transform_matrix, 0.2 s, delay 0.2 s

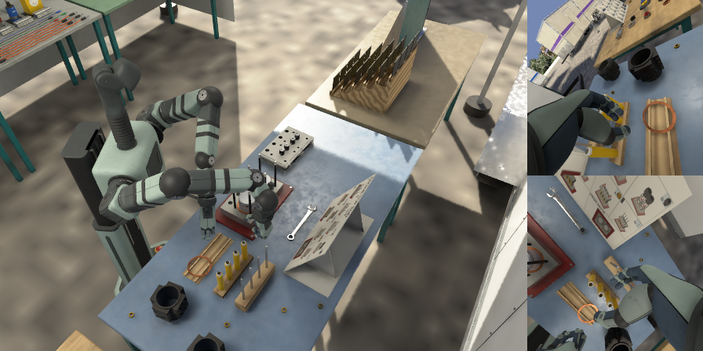R 505 -201 283, -65 36 -67, 59 -31 -75, 52, tips 12 7 104, 20 72 105, 5 72 105, -8 34 55. L 325 -168 173, -9 -3 -100, -23 97 -1, 18, tips 13 -24 104, 20 -55 105, 5 -55 105, -8 -34 56. Base. Camera 619 -1017 1428, -6 67 -74, 100 8 -1
right matrix: 0.474 0.591 -0.652 0.505 0.880 -0.309 0.360 -0.201 0.012 -0.745 -0.667 0.283; gripper: 0.052; thumb: 0.012 0.007 0.104; index: 0.020 0.072 0.105; middle: 0.005 0.072 0.105; ring: -0.008 0.034 0.055
left matrix: -0.968 -0.235 -0.087 0.325 -0.233 0.972 -0.026 -0.168 0.091 -0.005 -0.996 0.173; gripper: 0.018; thumb: 0.013 -0.024 0.104; index: 0.020 -0.055 0.105; middle: 0.005 -0.055 0.105; ring: -0.008 -0.034 0.056
base: 0.000 0.000 0.000

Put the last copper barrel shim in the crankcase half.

right matrix: 0.474 0.591 -0.653 0.505 0.880 -0.309 0.360 -0.201 0.012 -0.745 -0.667 0.283; gripper: 0.053; thumb: 0.012 0.007 0.105; ring: -0.008 0.033 0.055
left matrix: -0.998 0.053 -0.034 0.320 0.054 0.999 -0.008 -0.183 0.034 -0.010 -0.999 0.114; gripper: 0.019; thumb: 0.013 -0.023 0.104; index: 0.019 -0.055 0.105
